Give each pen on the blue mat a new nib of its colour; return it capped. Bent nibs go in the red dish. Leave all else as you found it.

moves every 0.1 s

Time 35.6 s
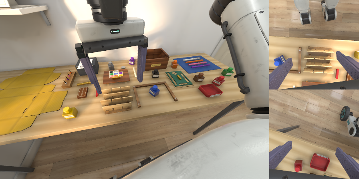C546 R628554312500600500408500461128e554498318 L487551306500600500408500461128e424497267 E477546

hold
R500498500 L500498500
R500491500e500491500 L500491500e500491500
R500483500e500482500 L500483500e500482500
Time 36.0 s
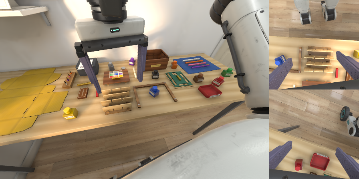C546 R628553312500600500408500461128e554499317 L487550306500600500408500461128e424498267 E477546

R500477500e500478500 L500477500e500478500
R500474500e500477499 L500474500e501477499
R500475500e500478499 L500475500e501478499
R500480500e500480500 L500479499e500480500
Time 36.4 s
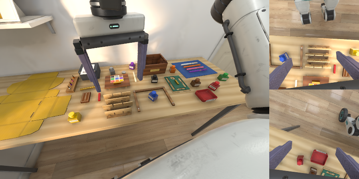C546 R628552312500600500408500461128e554499317 L487549306500600500408500461128e425497267 E477546

R500482500e500481500 L500482500e500481500
R500482500e500481500 L500482500e500481500
R500482500e500481500 L500482500e500481500
R500485500e500483501 L500486500e499483501
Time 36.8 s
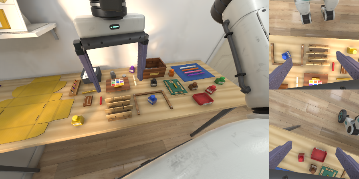C546 R628552312500600500408500461128e554499317 L487549306500600500408500461128e425497267 E477546

R500493500e500489502 L500493500e498489501
hold
hold
hold
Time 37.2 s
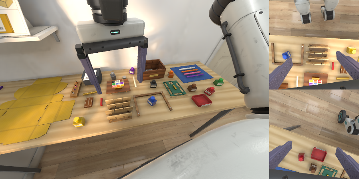C546 R628554312500600500408500461128e554499318 L487551306500600500408500461128e424497267 E477546

hold
E499500
E485496
E458489
E424481
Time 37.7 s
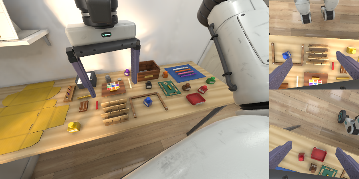C544 R619555324500600500412500453128e545499322 L480551304500600500412500452128e421497259 E472544

E393473
E371468
E364466
E371468
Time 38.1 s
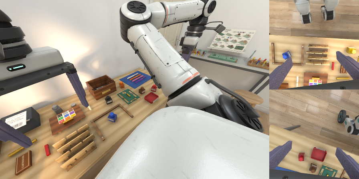C537 R564557367500600500443500418128e499501332 L449554286500600500443500418128e416500220 E445538

E393473
E426481
hold
hold
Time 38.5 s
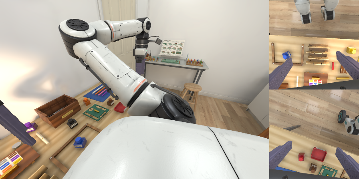C532 R507559381500600500478500402128e460503324 L431556262500600500478500402128e426502188 E423532

hold
hold
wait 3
E507502
E526508
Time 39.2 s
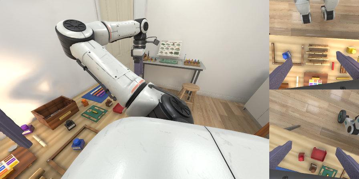C532 R506559381500600500479500402128e459503323 L431556262500600500479500402128e426502188 E422532

E555517
E587527
E616536
E638543
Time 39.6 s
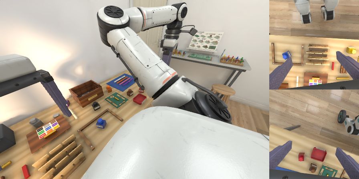C537 R553557372500600500449500414128e491501332 L444554282500600500449500414128e417500213 E440538

E651546
E653547
E646545
E629540
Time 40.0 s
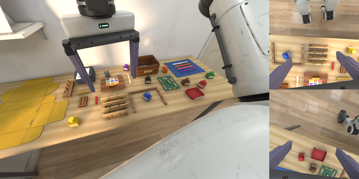C549 R629553312500600500407500462128e555497318 L488550307500600500407500462128e425496268 E478549

E603532
E570521
hold
hold
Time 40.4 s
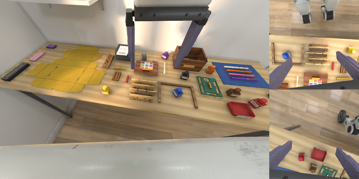C555 R649551261500600500400500498128e582495294 L516548307500600500400500498128e443494294 E499556

hold
hold
hold
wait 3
R501498501
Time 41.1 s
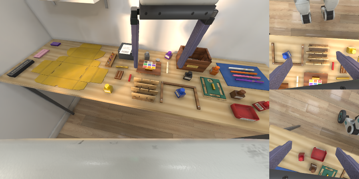C556 R649551259500600500400500500128e583495292 L517548307500600500400500500128e444494296 E500556

R503496502499501498500
R505493503498502496500
R507490506497502495500e496507505
R509486508496502494500e496510507
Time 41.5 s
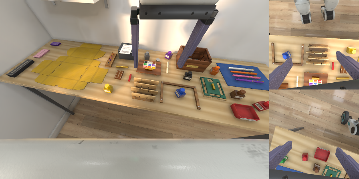C556 R652547260506600497400506502128e582497293 L517548307500600500400500500128e444494296 E500556

R510484511495503493500e495512508
R511481514495504491500e493512508
R511479518495504490500e491514509
R510476522494503489500e490516510
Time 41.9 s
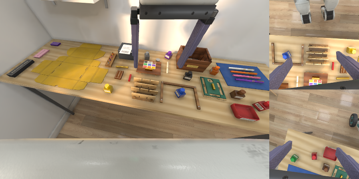C556 R657538267519597488402520507128e579502297 L517548307500600500400500500128e444494296 E500556

R509475527494503487500e490518510
R506475533494503486500e487522511
R502476540493503485500e486524511
R498478546493502485500e485526510
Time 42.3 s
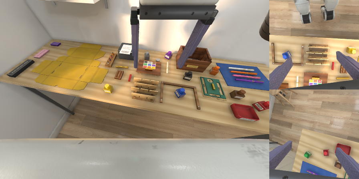C556 R659529280536591478408538508128e574512302 L517548307500600500400500500128e444494296 E500556

R493482552493500484500e485529509
R487487558493499484500e483532508
R480495563494498484500e482534507
R473504567494497484500e482537505
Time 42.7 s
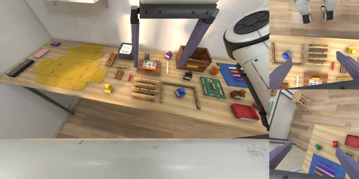C556 R653523305557576469420560503128e566525305 L517547307500600500400500500128e444493295 E500556

R465516569493496484500e479538503
R458527568493495485500e479539500
R452538564493494485500e479542496
R449547555492494484500e480544493
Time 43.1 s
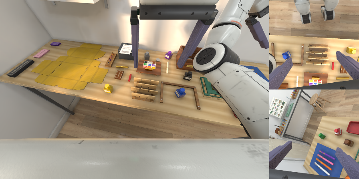C556 R632537338577554466440579488128e558543305 L517548307500600500400500500128e444494296 E500556

R451550543491494482500e482544490
R461542529491495479500e489540489
R477523516491497475500e499533489 L500500500
R494496506491498470500e511528490
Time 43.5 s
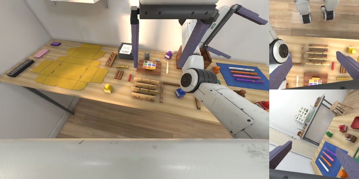C556 R618550349592518466472592472128e553560301 L517548307500600500400500500128e444494295 E500556

R506467500490500465500e523521492
R511440495489503460500e534514493
R507421492486506455500e543509493
R496417490483510453500e549506490
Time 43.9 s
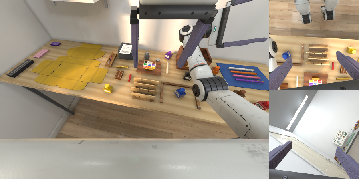C556 R620523346581454464528585454128e566567297 L517548307500600500400500500128e444494295 E500556

R484426491482513454500e552504487
R478443493481516458500e553504482
R478463494480520462500e553504477
R482481495480523467500e553504471
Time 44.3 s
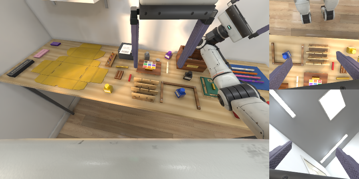C556 R612502344529409471551541424128e589569290 L517548307500600500400500500128e444494296 E500556

R489493495481525473500e551503465
R494500493483526477500e549501461
R496504492485527478500e547497457
R495507492487527478500e543493454
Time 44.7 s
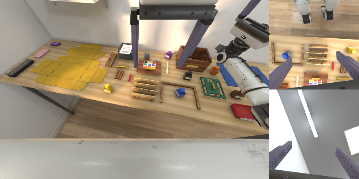C556 R609503341487401493523504403128e610569273 L517548307500600500400500500128e444494296 E500556

R489509492489526477500e539487455
R476513493491525472500e536480457
R454525495494521464500e530474463
R434539497498512460500e519476480
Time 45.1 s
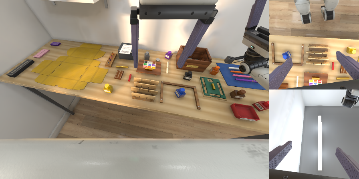C556 R594511338445418515487491401128e626561255 L517548307500600500400500500128e444494296 E500556

R428546497502500462500e506485500
R431547497503491466500e496494516
R436546498503487469500e491495525
R441545498502486471500
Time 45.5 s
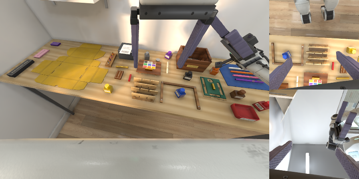C556 R564532337411454503497500400128e626557259 L517548307500600500400500500128e444494296 E500556

R447545499501486471500
R455546500501487470500
R463546501502489469500
R471545502502490469500
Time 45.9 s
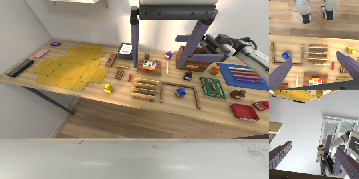C556 R546552337401496484516499401128e620554271 L517548307500600500400500500128e444494295 E500556

R480543504502492469500
R488540507502493469500
R496537509502495469500
R504533512503497470500
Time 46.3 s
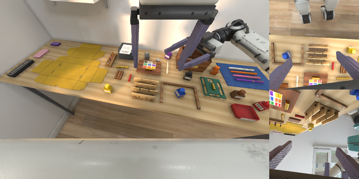C556 R542567340410536476524493403128e613547282 L517548307500600500400500500128e444494295 E500556

R511527514504498470500
R516522516504499471500
R520516518504500472500
R523511518505501474500
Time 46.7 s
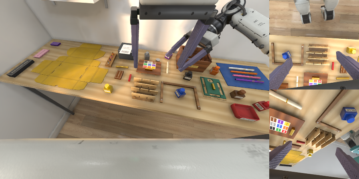C556 R549577348437575478521488403128e607537289 L517548307500600500400500500128e444494295 E500556

R526506519505502475500
R527501519505503477500
R527496518506504479500
R527493517506504480500
